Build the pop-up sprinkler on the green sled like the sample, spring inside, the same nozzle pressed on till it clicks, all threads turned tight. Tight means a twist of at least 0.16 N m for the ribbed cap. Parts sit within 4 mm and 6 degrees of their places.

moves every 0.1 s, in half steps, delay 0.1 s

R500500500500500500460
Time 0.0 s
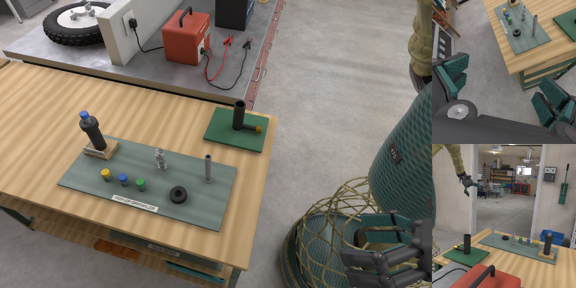C550 R556603287432568527566542562112e578506376

R492502509500498500460
R480504523502496499460
R463508543503492497471
R446512561505486496500
R437514572507480496500
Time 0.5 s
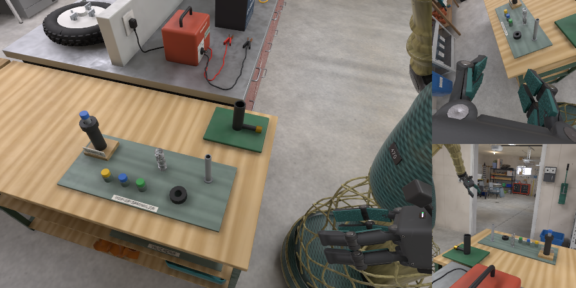C550 R548605295431568524563540567067e574507386

R433514575508476493500
R433514575508476493500
R433516575509476495500
R433516575509476495500
R433518575511478495500
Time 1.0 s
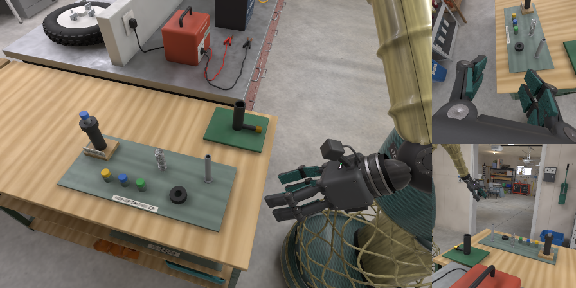C550 R529609316431571514547530583067e567511415

R433518575511478496500
R433518573510476497500
R433518573509476495500
R431518576510476497500
R431520574510476497500
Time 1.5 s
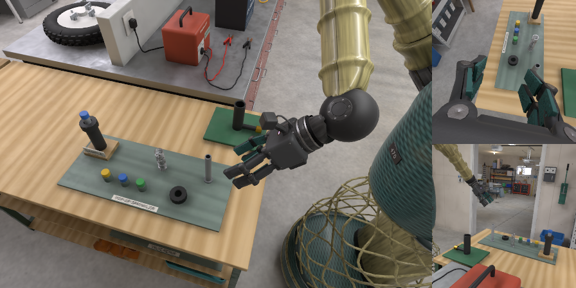C550 R510615337432573505528520594067e566519441

R432522571510476497500
R432522571510476497500
R430524570510476497500
R430526570508476500500
R431530568508476500500
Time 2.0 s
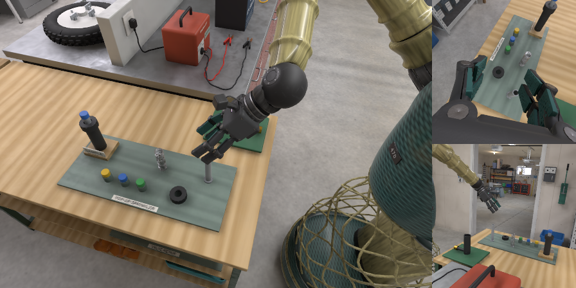C550 R490622356434575496505510599067e567530462

R429532566510476499500
R429536562510476499500
R431542553508476500500
R434548544508480500500
R448546527506486500500
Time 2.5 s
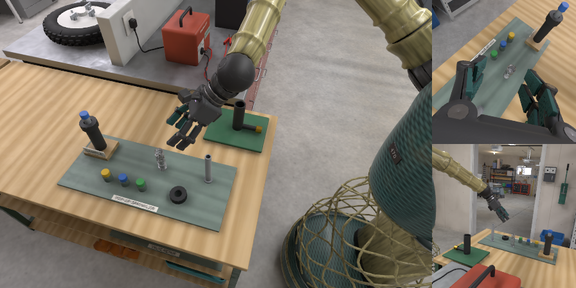C550 R471633372437576488483502599067e566540472

R466536511504492499500
R483520499502496499500
R495506497
hold
hold
hold
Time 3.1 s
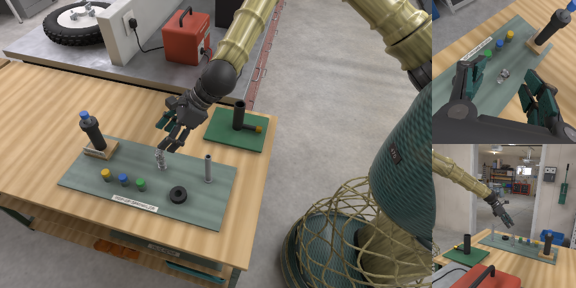C550 R466638374438577487479500598067e564543472

hold
hold
R501500497
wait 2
R499502498500500500482
R492514500
R484530501
R475544501
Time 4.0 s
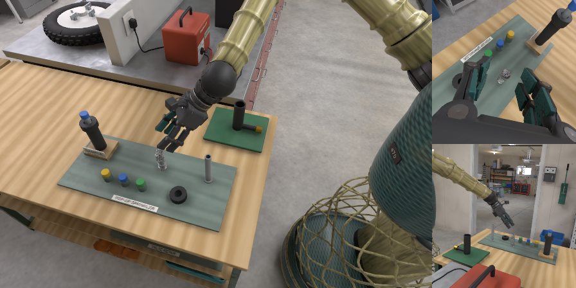C550 R465640373438577487479500598049e562545471

R473548502e477540499
R474550504e477542499
R476548503499500503500e477538495
R479542500e481528493
R483534499e485522492
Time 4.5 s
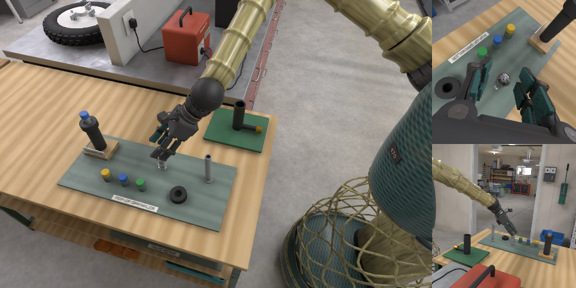C550 R458654374437577486479500598049e556555469

R492516500e492512496
R498504501e498504501
hold
hold
R499500498500500500460
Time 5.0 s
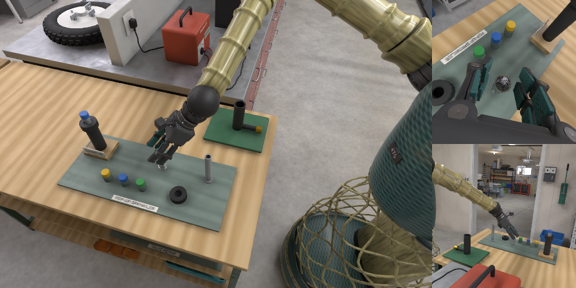C550 R456657374437576486479500598049e554557469

R500500500500500500460
R502498499500500500460
R502498499500500500469
hold
hold
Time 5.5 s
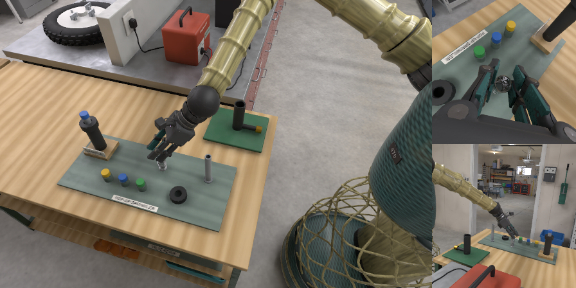C550 R456657374437576486479500598026e555557469

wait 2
R499498498
R499482498
R502460499
R506434498
R513416496500498500500
R538416488502496499500
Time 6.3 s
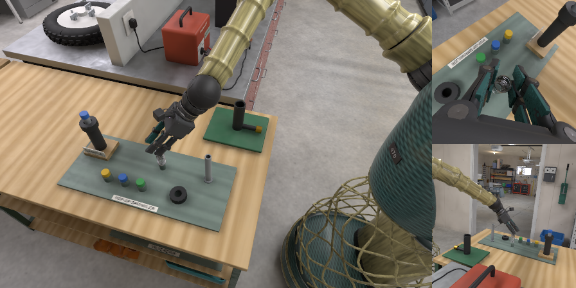C550 R457644374437576486479500598026e559549470

R562426483502496499500
R573434479500496500500
R578440476499494498500
R582448474499494498500
R586452473500494500500
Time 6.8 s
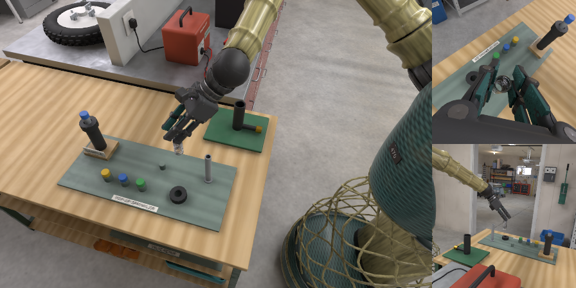C550 R477626368438576483474500597026e570536474

R586460473500494500500
R578472476
R555494483499498498500
R532510488499498498500
R513512494
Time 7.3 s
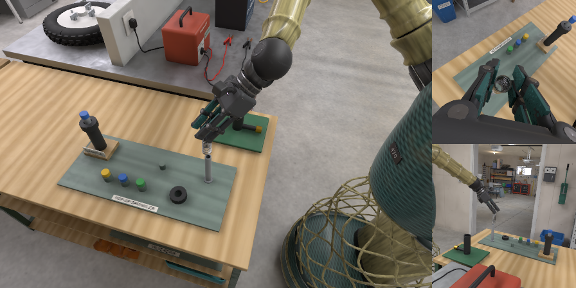C550 R494621363438576481471500596026e576530475

R504506499
hold
hold
R497512499501500502500
R497524497501500504500
